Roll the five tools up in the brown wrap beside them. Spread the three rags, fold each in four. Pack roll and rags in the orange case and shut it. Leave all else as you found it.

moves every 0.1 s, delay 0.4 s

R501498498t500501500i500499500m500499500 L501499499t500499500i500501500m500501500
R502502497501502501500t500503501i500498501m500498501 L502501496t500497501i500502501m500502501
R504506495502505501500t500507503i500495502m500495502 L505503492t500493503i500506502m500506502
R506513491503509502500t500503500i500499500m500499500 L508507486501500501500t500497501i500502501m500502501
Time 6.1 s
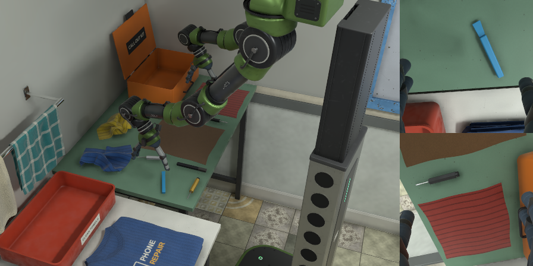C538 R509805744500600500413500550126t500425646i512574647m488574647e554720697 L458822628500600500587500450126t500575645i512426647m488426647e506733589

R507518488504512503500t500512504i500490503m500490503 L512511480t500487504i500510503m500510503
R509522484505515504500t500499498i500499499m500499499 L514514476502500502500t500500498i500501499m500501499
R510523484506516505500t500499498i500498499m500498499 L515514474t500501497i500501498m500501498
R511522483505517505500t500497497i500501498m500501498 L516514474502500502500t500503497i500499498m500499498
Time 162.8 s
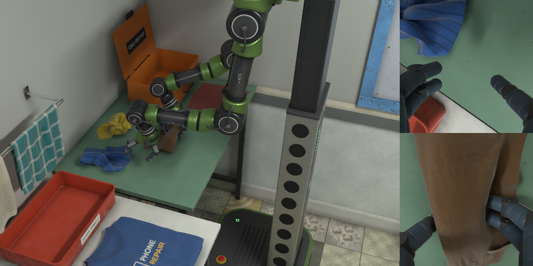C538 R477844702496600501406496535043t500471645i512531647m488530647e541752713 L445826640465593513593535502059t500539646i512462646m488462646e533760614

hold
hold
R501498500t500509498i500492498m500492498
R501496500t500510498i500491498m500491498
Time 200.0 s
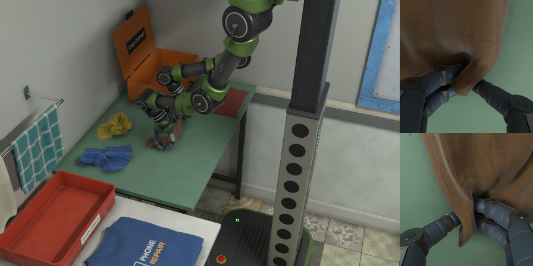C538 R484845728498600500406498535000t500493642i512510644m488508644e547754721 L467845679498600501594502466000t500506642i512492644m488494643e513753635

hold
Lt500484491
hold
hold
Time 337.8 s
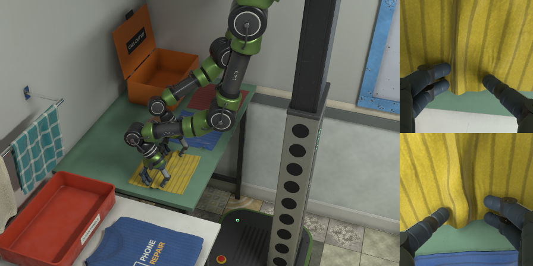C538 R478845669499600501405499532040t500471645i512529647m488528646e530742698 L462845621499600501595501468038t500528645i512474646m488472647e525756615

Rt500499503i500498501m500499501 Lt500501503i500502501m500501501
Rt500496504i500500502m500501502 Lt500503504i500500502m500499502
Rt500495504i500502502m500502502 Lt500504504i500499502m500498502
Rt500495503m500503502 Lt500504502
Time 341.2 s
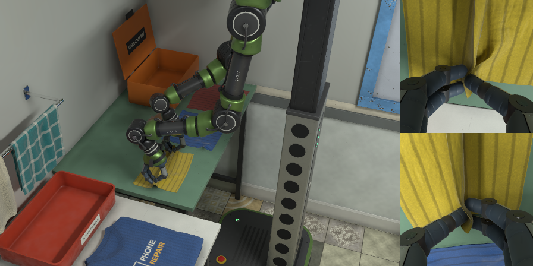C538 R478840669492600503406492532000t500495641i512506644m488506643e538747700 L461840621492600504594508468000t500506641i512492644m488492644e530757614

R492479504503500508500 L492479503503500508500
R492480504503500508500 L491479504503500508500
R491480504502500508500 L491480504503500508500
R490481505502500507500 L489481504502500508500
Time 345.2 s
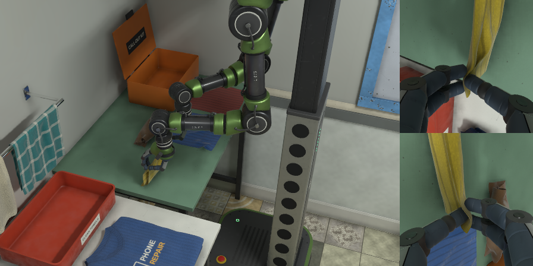C538 R475826670451585519420447528000t500494641i512506644m488505643e563756707 L458826622451585519580553471000t500506641i512493644m488492644e556757612

R516512496501500504500 L515512495502500505500
R516512495502500504500 L516512495502500505500
R515512495502500504500 L516512495502500505500
R516512495501500505500 L515511495501500504500
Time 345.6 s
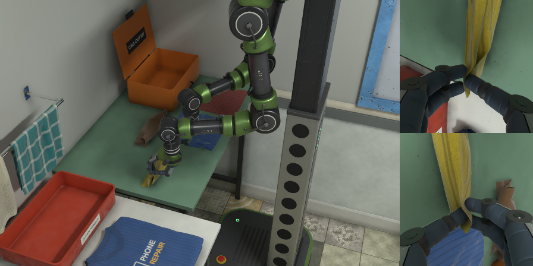C538 R480831668446581521423442527000t500494641i512506644m488505643e568757708 L463831621446582521577558472000t500506641i512493644m488492644e564755612

R516512496501500504500 L510507496
R516511496501500504500 L506503498
R511507497
R506504499
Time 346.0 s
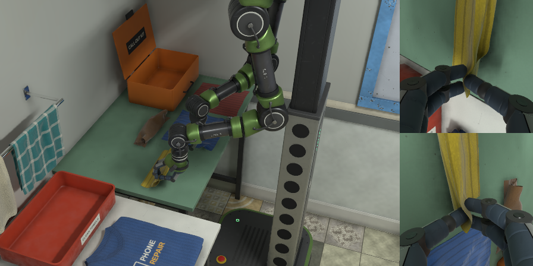C538 R485835667442578522426437526000t500494641i512506644m488505643e571757709 L468835619441578523573563474000t500506641i512493644m488492644e570753613

hold
hold
hold
R502500500 L501500500
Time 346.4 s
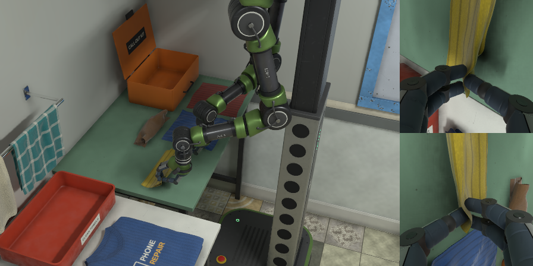C538 R489838665439576523429435526000t500494641i512506644m488505643e573757710 L469836618441577523573563474000t500506641i512493644m488492644e571753614

R503501500499499498500 L503501499500500499500
R504502499499499497500 L505503498499499498500
R504502499498500496500 L506504498498499497500
R505502499498500496500 L507505498498500496500
R505503499498500495500 L507505497498500496500
R505503499498500495500 L508505497498500496500
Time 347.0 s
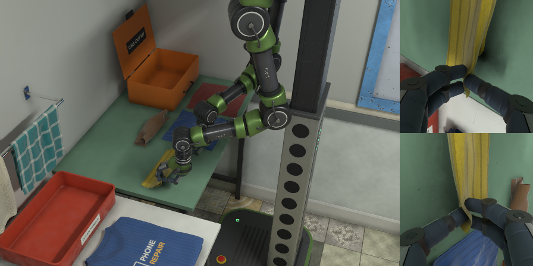C538 R490839665439576523428435526000t500494641i512506644m488505643e573757710 L470836618441578523573563474000t500506641i512493644m488492644e571753614

R505503499498500495500 L508504497498500496500
R506503499498500495500 L508504498499500496500
R506503499499500495500 L507505498499500496500
R505503499499500496500 L507505497498500496500
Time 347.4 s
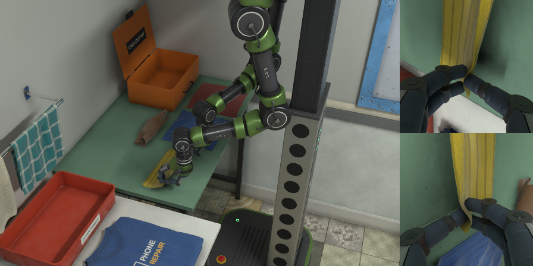C538 R491840664443580521425440527000t500494641i512506644m488505643e572757710 L472838617444580521576559473000t500506641i512493644m488492644e570753614

R505503499498500496500 L507505497498500496500
R505502500498500496500 L506504498498500497500
R504502500 L505503499499499497500
R503501500499500498500
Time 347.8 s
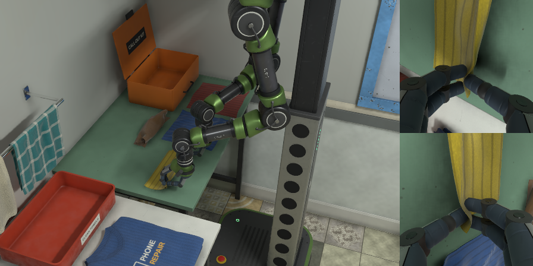C538 R493841664449584519421446528000t500495641i512506644m488505643e571757709 L475840616449584519579555472000t500506641i512493644m488492644e570753614

hold
hold
hold
R501498500500500498500t500513493i500489495m500490496 L501498499499500499500t500486493i500512495m500511495
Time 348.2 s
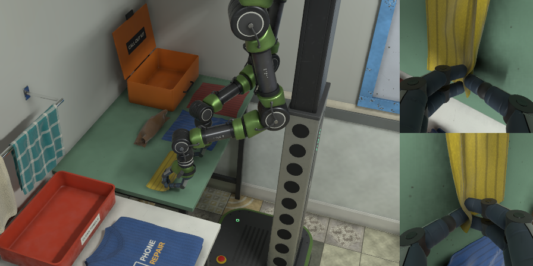C538 R494842663453586517419449529000t500495641i512506644m488505643e571757709 L476842615452586517581551471000t500506641i512493644m488492644e569754613

R502496500499500497500t500501499i500500499m500501500 L502497499499500497500t500498499i500501499m500501499
Rt500487503i500512502m500513502 L502497499t500512503i500489502m500489502
Rt500482504i500516503m500517503 Lt500518504i500485502m500485502
Rt500482504i500515503m500516503 L501499500t500518504i500485502m500486502
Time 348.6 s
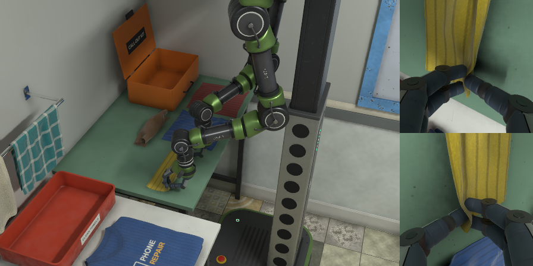C538 R495842663453587517418450529000t500494641i512506644m488505643e571757709 L477842615453587517582550471000t500506641i512493644m488492644e569754613

Rt500491502i500508501m500508501 Lt500509502i500492501m500493501
hold
hold
R503499500499500498500m500501500 L503498500499500498500m500499500
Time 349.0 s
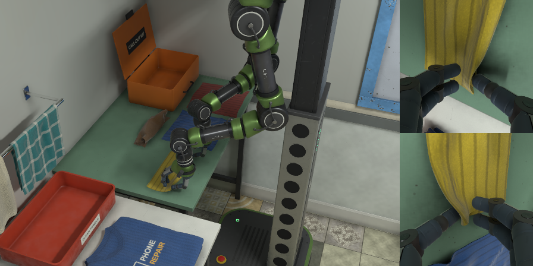C538 R495841663456588516417453530020t500481645i512518646m488518646e570757709 L477841615455588516583548471020t500519645i512482646m488481646e568754613

R505498499499500496500t500499500i500501500m500502500 L505497499498499495500t500501500i500498500m500498500
R507496499498500494500 L507494498498498492500
R507495499497500493500t500498500i500502500m500502500 L508492498498496490500t500503500i500497500m500497500
R507492500497500493500i500502500 L506488500500494491500
R505490501497500493500t500497500i500503500m500502500 L502485502501492492500t500503500i500497500m500497500
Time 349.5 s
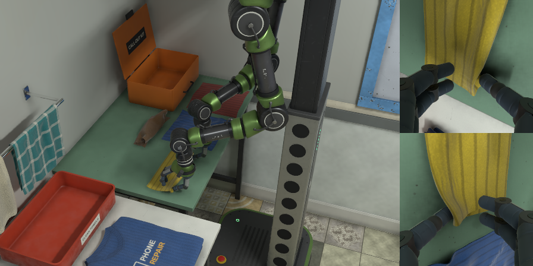C538 R495841663457589516416454530031t500476646i512523647m488523646e570757709 L477841615456589516584546471030t500525646i512477647m488477647e568754613

R503488504498500495500m500502500 L498482505502489494500t500503500i500497500m500497500
R501486507499501496500t500497500i500503500m500503500 L496482507503487495500t500503500i500497500m500497500
R499485510 L495484510504485496500m500497500
R498485513499500498500t500498500i500503500m500503500 L496488511504483496500t500502500i500497500m500497500
